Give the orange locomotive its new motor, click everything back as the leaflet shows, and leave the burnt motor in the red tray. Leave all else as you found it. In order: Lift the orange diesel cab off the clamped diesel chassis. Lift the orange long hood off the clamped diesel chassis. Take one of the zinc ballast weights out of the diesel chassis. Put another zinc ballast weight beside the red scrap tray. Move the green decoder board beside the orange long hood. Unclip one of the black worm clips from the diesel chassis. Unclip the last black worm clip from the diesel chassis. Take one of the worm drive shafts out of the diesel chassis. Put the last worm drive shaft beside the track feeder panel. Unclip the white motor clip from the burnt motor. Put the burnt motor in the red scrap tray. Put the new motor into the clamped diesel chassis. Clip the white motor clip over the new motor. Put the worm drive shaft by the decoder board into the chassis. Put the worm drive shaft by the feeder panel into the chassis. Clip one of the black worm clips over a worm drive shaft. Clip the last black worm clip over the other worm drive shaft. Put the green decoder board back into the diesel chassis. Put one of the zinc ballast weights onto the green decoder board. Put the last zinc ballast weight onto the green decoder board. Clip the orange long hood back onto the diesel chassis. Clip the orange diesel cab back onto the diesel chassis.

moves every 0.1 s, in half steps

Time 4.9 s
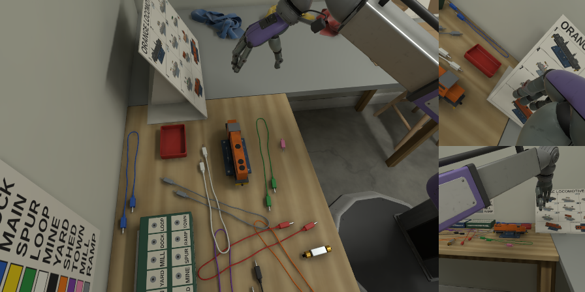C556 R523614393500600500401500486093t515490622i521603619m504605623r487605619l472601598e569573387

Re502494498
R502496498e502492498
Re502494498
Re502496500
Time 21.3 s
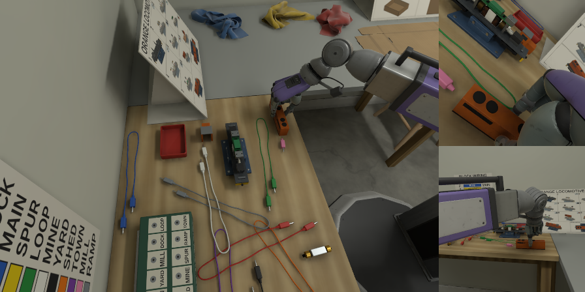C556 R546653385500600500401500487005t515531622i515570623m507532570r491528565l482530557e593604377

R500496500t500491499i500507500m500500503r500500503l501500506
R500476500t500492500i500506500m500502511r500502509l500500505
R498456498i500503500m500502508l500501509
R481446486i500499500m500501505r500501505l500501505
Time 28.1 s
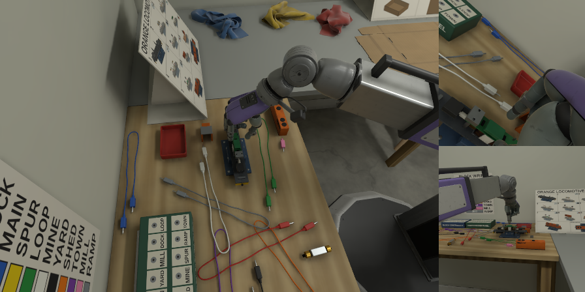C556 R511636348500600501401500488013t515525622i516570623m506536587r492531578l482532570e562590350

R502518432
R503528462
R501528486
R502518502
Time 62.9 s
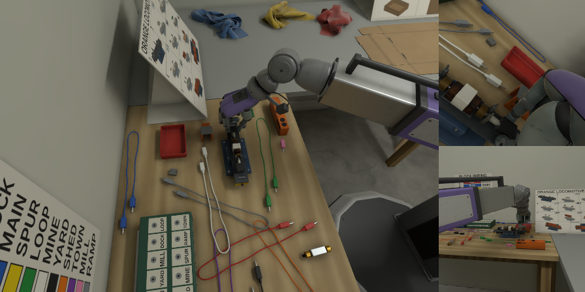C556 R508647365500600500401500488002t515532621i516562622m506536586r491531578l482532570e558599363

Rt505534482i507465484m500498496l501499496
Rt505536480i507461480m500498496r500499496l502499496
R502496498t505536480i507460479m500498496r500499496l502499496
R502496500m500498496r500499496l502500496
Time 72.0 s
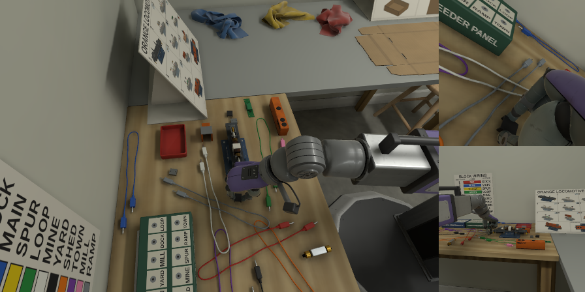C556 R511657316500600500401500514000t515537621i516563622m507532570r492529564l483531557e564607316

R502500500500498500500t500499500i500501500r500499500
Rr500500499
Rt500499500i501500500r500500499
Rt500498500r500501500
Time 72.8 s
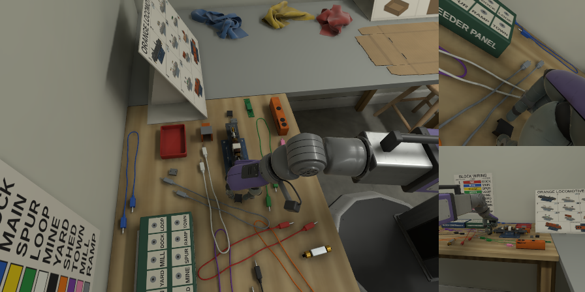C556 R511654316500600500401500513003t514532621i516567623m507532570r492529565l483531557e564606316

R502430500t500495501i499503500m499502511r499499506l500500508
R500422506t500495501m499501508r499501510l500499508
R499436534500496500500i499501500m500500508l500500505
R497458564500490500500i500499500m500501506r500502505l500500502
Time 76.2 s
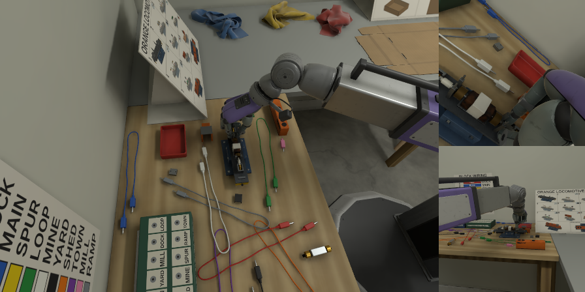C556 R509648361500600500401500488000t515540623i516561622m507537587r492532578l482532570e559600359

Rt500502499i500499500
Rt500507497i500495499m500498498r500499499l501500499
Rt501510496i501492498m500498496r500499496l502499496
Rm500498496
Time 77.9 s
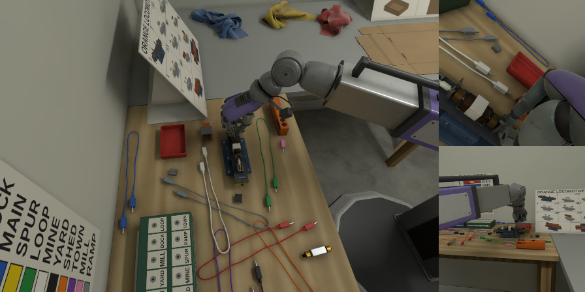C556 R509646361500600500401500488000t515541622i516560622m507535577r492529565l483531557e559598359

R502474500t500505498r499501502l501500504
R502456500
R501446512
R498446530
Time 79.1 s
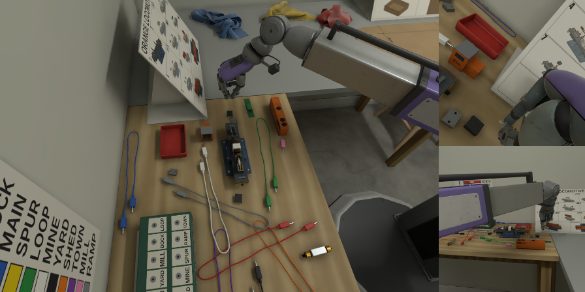C556 R506647398500600499401500488000t515542622i516559622m506533575r492530566l483531559e554598392

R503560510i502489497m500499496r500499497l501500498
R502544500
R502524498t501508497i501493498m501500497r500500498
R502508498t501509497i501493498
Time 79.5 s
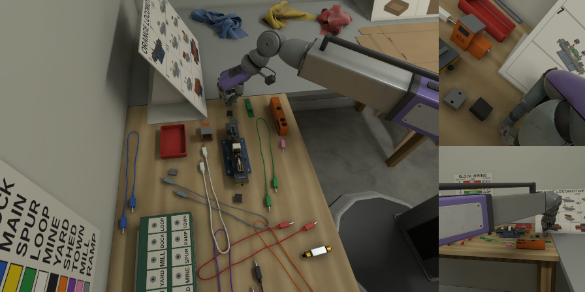C556 R506657399500600500401500488000t516546620i517555621m507533572r492529564l483531557e555607393

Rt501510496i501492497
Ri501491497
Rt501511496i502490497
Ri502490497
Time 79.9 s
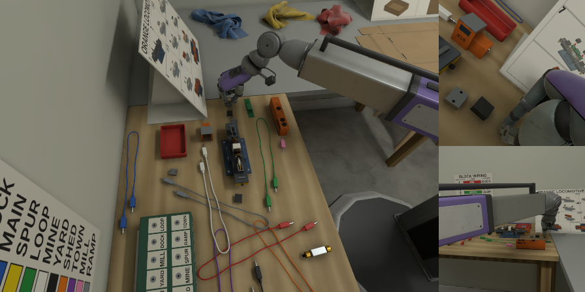C556 R507657399500600500401500488000t516546621i517556621m507533571r492529564l483531557e555607393

R502480500t501507497i501492497m500499501r499500501l500500502
R502456500t500496499i499501500m500501503r499500503l500500506
R502432496t499487500i498508501m499501508r499501510l500501511
R501416490t500485501i499509502m499502513r500501507l500501507
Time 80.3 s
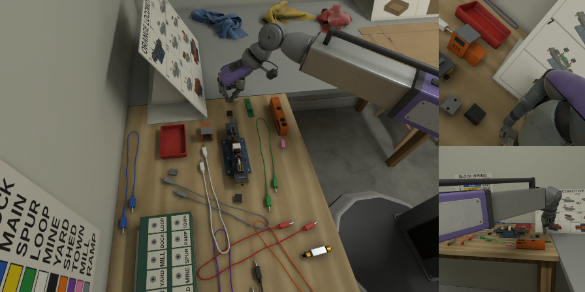C556 R507651399500600500401500488000t516543621i517557621m507534573r492529567l482531560e555600392

R503430462t499489501m499502511
R508458423t500495501r500501503l500501502
R509478395m500501503l500501503
R510486385i499499500r499501503
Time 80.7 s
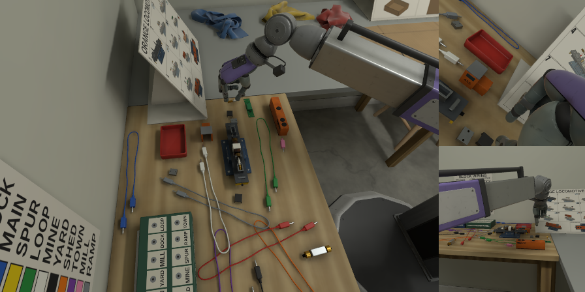C556 R507639388500600500401500488005t515531622i516565623m506536585r492531574l482532566e557592380

R510490385r500501503l500501502
R512490385i500499500l500500502
R511488387r500500501
R511488387l500500502
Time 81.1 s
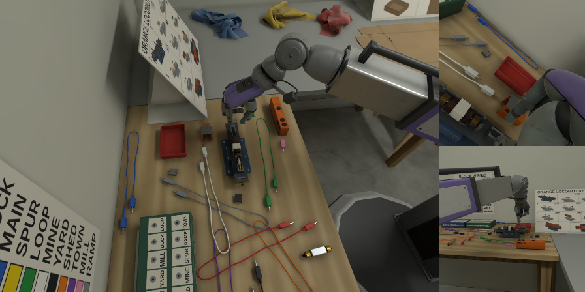C556 R510637361500600500401500488005t515530622i516564623m506536586r492532578l482532569e560590359

R511494387
R509502393
R508524423
R505552463
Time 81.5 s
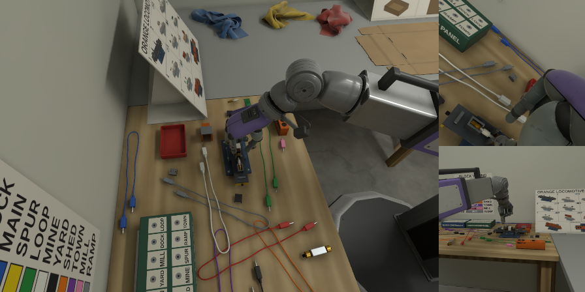C556 R512638339500600500401500488005t515530622i516564623m506536586r491531578l482532570e563592341

R501558494
R500544500
R502524502
hold
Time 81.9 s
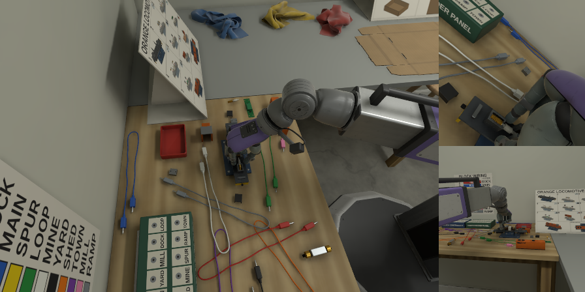C556 R512648338500600500401500488005t515530622i516564623m506536586r491531578l482532570e563600340

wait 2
Rt500503500i500498500
Rt500505500i500495499
Rt500505500
Rt500505500i501496499
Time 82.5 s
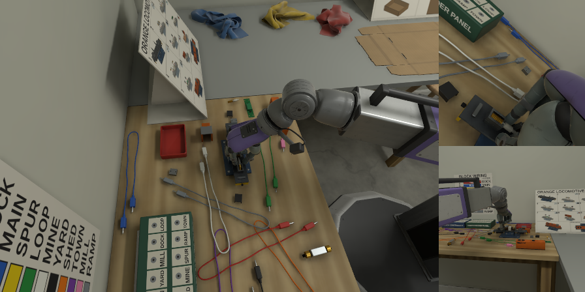C556 R512648338500600500401500488000t515534622i516560622m506536586r491531578l482532570e563600340

Rt500504500
Rt500504500i500503501
Rt500504500i499509502
Rt500505500
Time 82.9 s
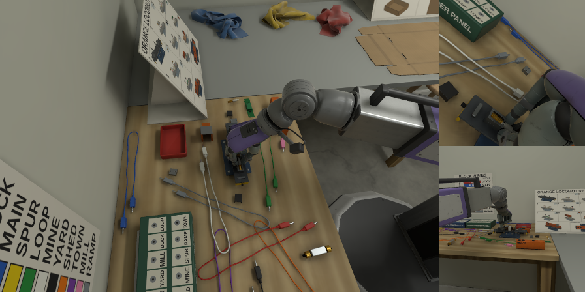C556 R512648338500600500401500488000t515539622i516563622m506536586r491531578l482532570e563600340

Rt500505500
Rt500503498i500496499
R500500500t500508496i501489498m500499497r500499497l501500499
Rt501512494i502486497m500498496r500499496l501499496
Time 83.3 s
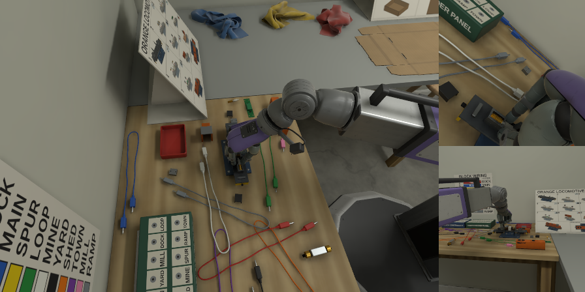C556 R512648338500600500401500488000t516540622i516565622m506537587r491531578l482532570e563600340

Ri502489498m500498496r500499496l502499496
Ri501493498m501498496r500499496l502499496
Rt501511496i501493498m501498496r500499496l502500496
Rt501513495i501491497m500498496r500499496l501499496
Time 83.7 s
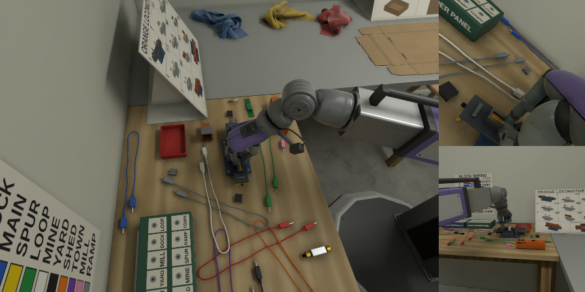C556 R512648338500600500401500488000t516541621i516559622m506536584r492530573l483531564e563600340

Rt501514495m500498496r500499496l501499496
Rm500498496r500499496l500499496
hold
Rm500498496r500499496l500500498
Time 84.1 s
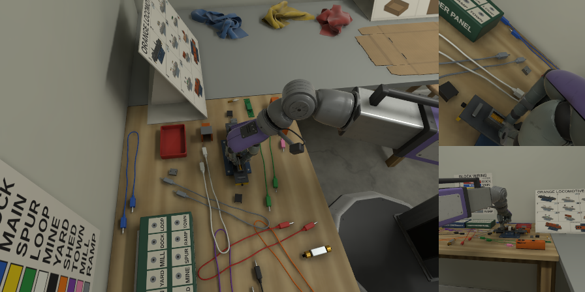C556 R512648338500600500401500488000t515542622i516559621m506536583r492529570l484530560e563600340

R502498502r500500496l500501498
hold
Rm501499496r500500496
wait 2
Rm500499496
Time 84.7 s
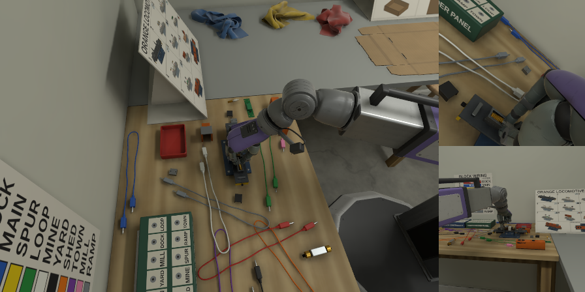C556 R512648339500600500401500488000t516543622i516559621m507535580r492528565l483531557e563600340

R502496502
R502494502
R502492500t501512495m500499496r500501498
R502490500
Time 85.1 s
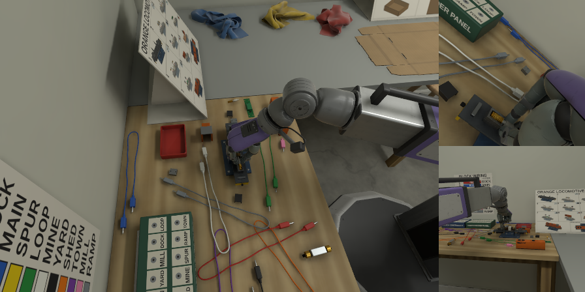C556 R512647339500600500401500488000t516543621i516560622m506535578r492528565l483531556e563599340

R502488500i502489497m500499496
R500486500m501499496
R500482500
R502470502m500499497
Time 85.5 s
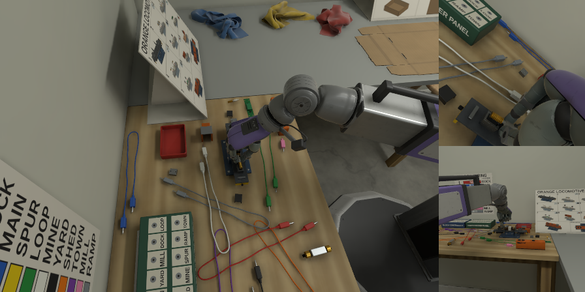C556 R512644339500600500401500488000t515543621i517560622m507534573r492529564l483531556e563597340

R498458498
R475464484m500499497
R447478468
R428502458
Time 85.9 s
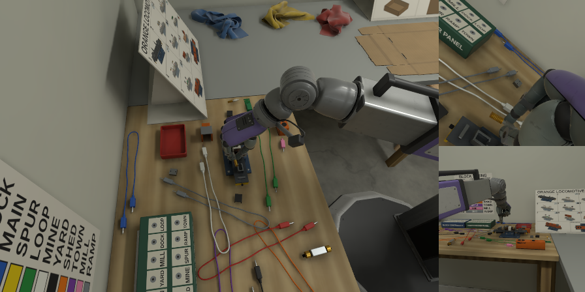C556 R508638336500600500401500488000t515543621i517560622m507534571r492529564l483531556e558591338

R420518452
R416526451
R415526449
R415526449500500502500
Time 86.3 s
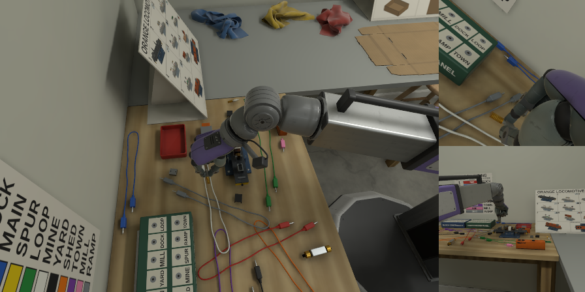C556 R489643325501600500401501488000t515543621i517560622m507533571r492529564l483531556e541595329

R418526451
R417526449
R422528452
R441534465
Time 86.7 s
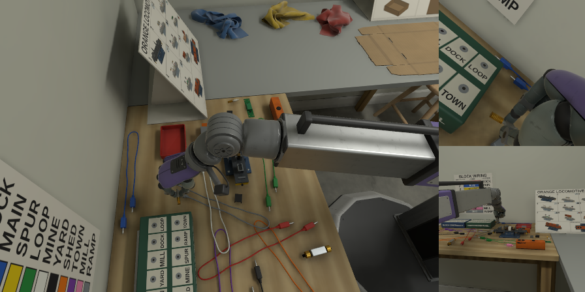C556 R473648316501600500401501488000t515543621i517560622m507533571r492529564l483531556e523600320

R466540481
R487536493
R498526498
R502514502
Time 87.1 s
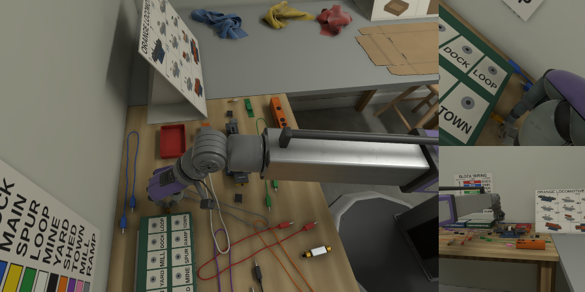C556 R467656312501600500401501488000t515543621i517560622m507533571r492529564l483531556e519606318

hold
Rt502511496i501489497m500499499
hold
R502498500
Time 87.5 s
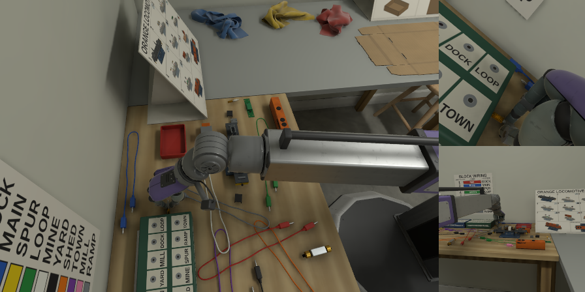C556 R467657312500600500401500488000t516544621i516561622m507533571r492529564l483531556e519607318

hold
hold
hold
R502500502500498500500t502509496i501490497
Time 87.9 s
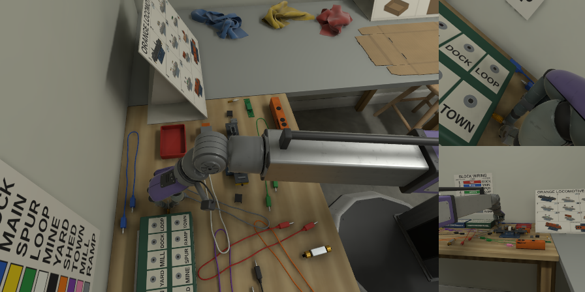C556 R467656311500600500401500488000t515544621i516560622m507533571r492529564l483531556e519607318

Rt501504499i501496499r500500499
R502502502500498500500t500499500i500501500m499500500r500500499
Rm500500499r499500500
R502500502t500498500m501500500r499500500
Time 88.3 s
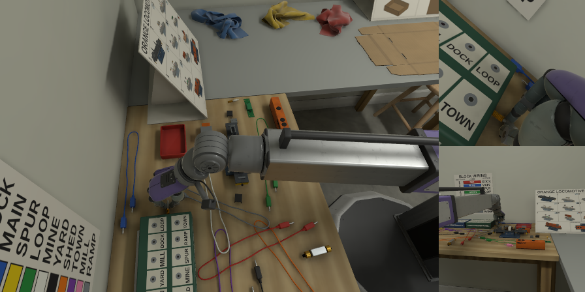C556 R467657312500600500401500487000t516544621i516563622m507533571r492529564l483531556e519607318

Ri500499500m501500500r500500499
Rt500496501i500501500r500500499
R502496502t499490501i500507500m499500503r500500502l500500502
R502476502t499481501i500513501m499500506r500501505l500500505
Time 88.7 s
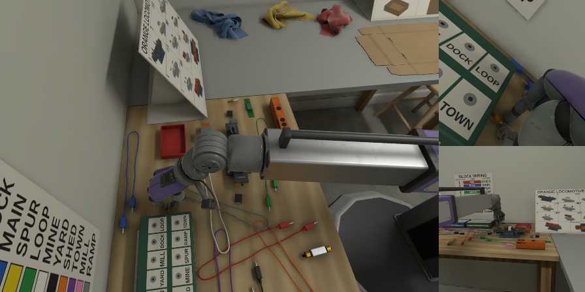C556 R467656312500600500401500487000t516538622i516567622m507533573r492529566l483531557e519607318

R509456507t499477500i499512501m499502511r500501505l500500510
R532448527t499488500i499506500m500502507l500500506
R558454549t500497500m500503505r499500506l500501508
R576464564t500503501i500498500m500501503r499500505
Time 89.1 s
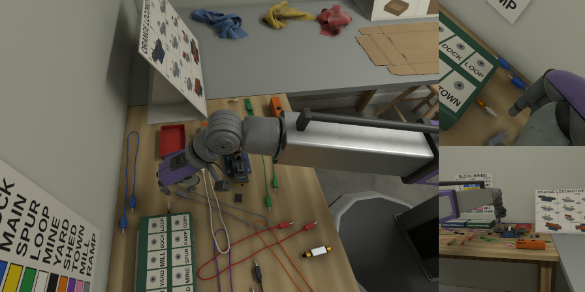C556 R475647319500600500401500487017t515523622i515575623m507536582r492530573l482531566e525599323

R580470570t500503500i500498500m500501503r499500505l500501506
R582474571500502500500i500497500r500501503l500501502
R580474572i500497500m500501502l500501502
R580472572i500497500m500500502
